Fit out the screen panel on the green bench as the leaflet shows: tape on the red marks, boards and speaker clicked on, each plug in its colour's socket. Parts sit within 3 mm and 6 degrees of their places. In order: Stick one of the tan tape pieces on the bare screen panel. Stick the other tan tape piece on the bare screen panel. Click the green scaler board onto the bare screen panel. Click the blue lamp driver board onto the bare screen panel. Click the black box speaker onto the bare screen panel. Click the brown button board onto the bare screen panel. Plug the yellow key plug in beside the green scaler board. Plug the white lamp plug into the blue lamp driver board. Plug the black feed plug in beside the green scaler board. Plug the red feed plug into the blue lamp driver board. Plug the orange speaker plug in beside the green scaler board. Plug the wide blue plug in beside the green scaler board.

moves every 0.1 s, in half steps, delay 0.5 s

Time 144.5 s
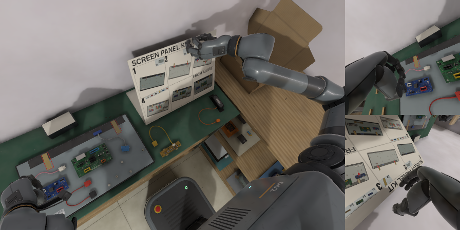C563 R544612381465535587418534453049t517513624i526578625m506580625r487540567e662597320 L423663255497600503577504437000t517461607i524450608m506456568r487459561e473613151

R545496482464504491500
R547496484463506490500
R545496485464506489500
R545496485465506490500
R545500485465506490500
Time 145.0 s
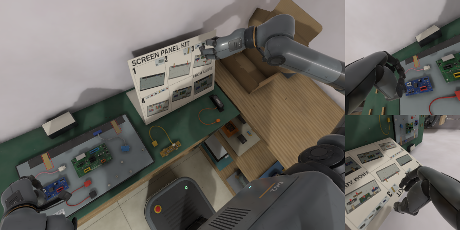C563 R556612376473564572419526447037t517520623i526574625m506575624r487540566e665583315 L424663255498600503577504437000t517461607i524450608m506456568r487459561e473614151

R545504485465504490500
R545514485465504490500
R546530487464506489500e499498498
R542554488468506490500e500500497
R536574490474504491500
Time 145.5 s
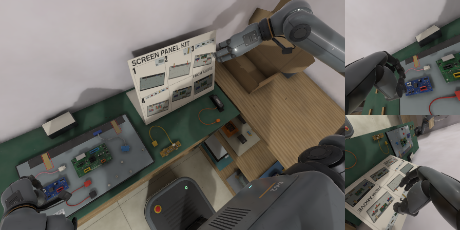C563 R569612370483586548419515444044t517517623i526577625m506577624r487540567e666579313 L424663255498600503577504437000t517461607i524450608m506456568r487459561e473614151

R529592491479502494500
R520600493483502496500
R519602494486502496500
R517602496489502496500
R516602494489502496500
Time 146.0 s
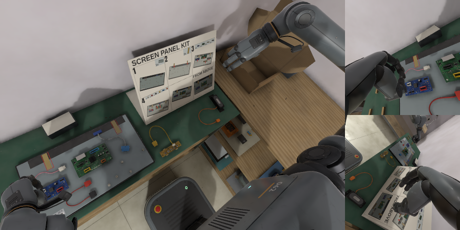C563 R581624366493598521417506444044t517517623i526577625m506577624r487540567e666580312 L424663255498600503577504437000t517461607i524450608m506456568r487459561e473614151

R516600494489502496500e498544507
R515586496489502496500
R513572497492502496500
R510554497495502497500
R506536498496500498500
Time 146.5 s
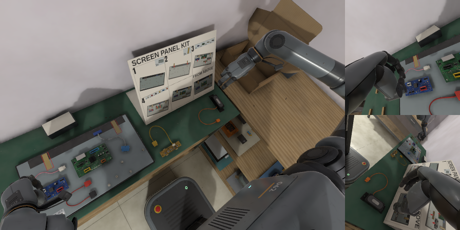C563 R586652364497600507417501445044t517517623i526577625m506577624r487540567e667592314 L424663255498600503577504437000t517461607i524450608m506456568r487459561e473614151

R503520497
hold
hold
hold
hold
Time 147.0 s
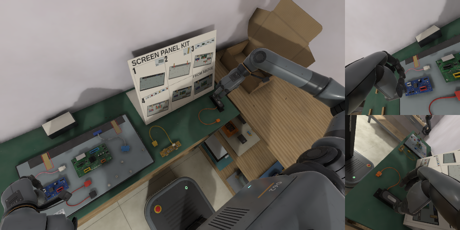C563 R589670363500600500416500446044t517517623i526577625m506577624r487540567e666602316 L424663255498600503577504437000t517461607i524450608m506456568r487459561e473615151

R501512502493502495500
R501526502486506493500
R500536503486506493500
R501538502489504493500
R500530500
R500522500
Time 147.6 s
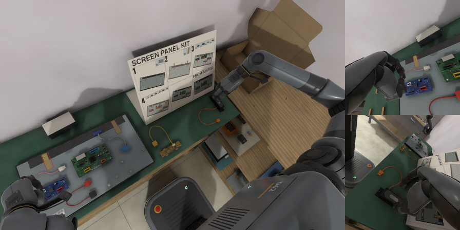C563 R589672362501600498416500446044t517517623i526577625m506577624r487540567e665603316 L424663255498600503577504437000t517461607i524450608m506456568r487459561e473615151

R500512500500500500500
hold
hold
Rt500503500i500497500m500498500
Rt500505500i500495500m500496500
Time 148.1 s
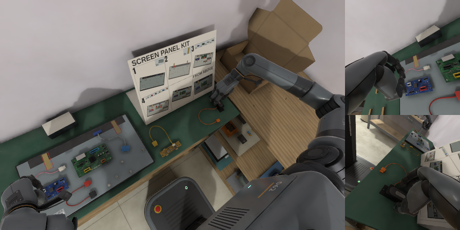C563 R590681362505599490414499449044t517517623i526577625m506577624r487540567e662610318 L424663255498600503577504437000t517461607i524450608m506456568r487459561e473615151

hold
Rt500504500i500495500m500496500
Rt500503500i500495500m500496500
Rt500503500i500495500m500496500
Rt500503500i500495500m500496500
Rt500499500i500501500m500496500
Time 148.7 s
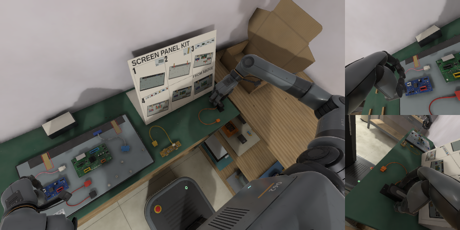C563 R590681362505599490414499449036t517521623i526573625m506574624r487540567e662611318 L424663255498600503577504437000t517461607i524450608m506456568r487459561e473615151

Ri500501500m500496500
Rt500505499i500497499m500499499r500500499
Rt501514497i499492498m500497498r500500497
Rt501522494i499489497m500494497
Ri499489497m500492497r500500497
R500498500t502519495r500500497
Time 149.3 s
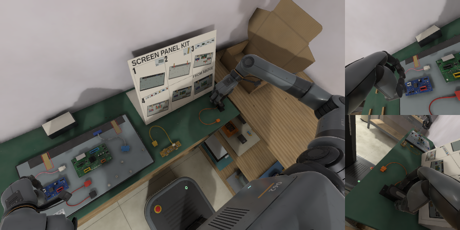C563 R590681362505599490414499449031t517521624i526569625m506568624r487540567e662611318 L424663255498600503577504437000t517461607i524450608m506456568r487459561e473615151

R500496500m500491497r500500497
R500490500r500500497
R502484499r500500497
R500472497
R502462496t503519495r500501497
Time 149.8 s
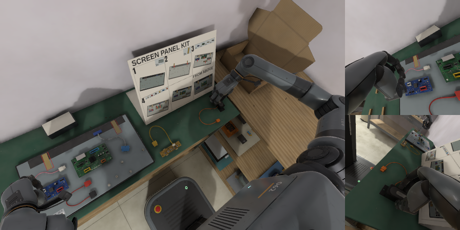C563 R590681362505599490414499449027t516525623i525568624m506568624r487540563e662611318 L424663255498600503577504437000t517461607i524450608m506456568r487459561e473615151

R502450496
R503440495
R502428493r500501499e507454496
R504418492e509444495
R504406492
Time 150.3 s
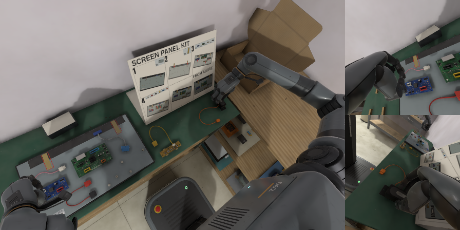C563 R590675362505599490414499449027t516525623i525568624m506568624r487541559e663607318 L424663255498600503577504437000t517461607i524450608m506456568r487459561e473615151

R505402490 Lt500499500
R504398489
R500400487
R494402487
R487408485498502501500
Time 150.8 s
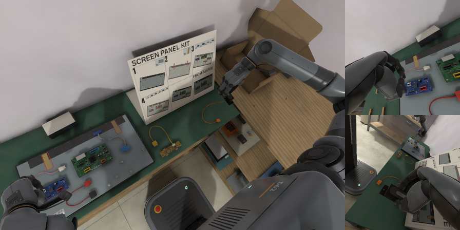C563 R591655360505599490414499449027t517525623i525568624m506568624r487542557e666594316 L424663255498600503577504437000t517461607i524450608m506456568r487459561e473614151

R476414484498504501500
R468424480499506498500 Lt501498499
R454438476499506498500
R442448475498508501500
R431460472498510501500e481520527
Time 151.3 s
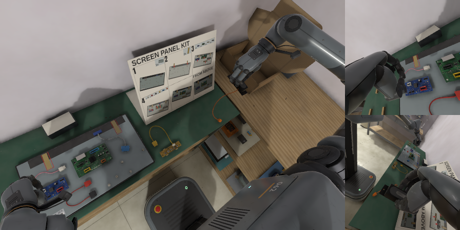C563 R590627357505599490414499449027t517525623i525568624m506568624r487542557e666581312 L424663255498600503577504437000t517461607i524450608m506456568r487459561e473614151

R422472470500512500500
R413482469501512502500
R406490467500512503500
R403498467498514501500
R403502467500514500500
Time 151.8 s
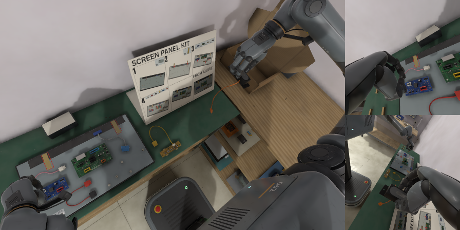C563 R576611350505599489410499456027t517525623i525568624m506568624r487542557e663584317 L424663255497600503577504437000t517461607i524450608m506456568r487459561e473614151

R403502467501514502500
R402502465501514502500e436510536
R402504465500514503500e435506534
R403504467500514503500
R403504469501514502500
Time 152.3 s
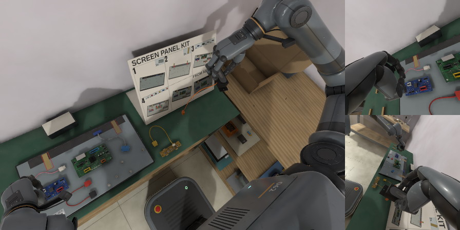C563 R551608340504599488406500467027t517525623i525568624m506568624r487542557e650592329 L424663255497600503577504437000t517461607i524450608m506456568r487459561e473614151

R402506468501514502500
R401504466500514503500
R402504468500514503500
R403504469501514502500
R402504468501514502500
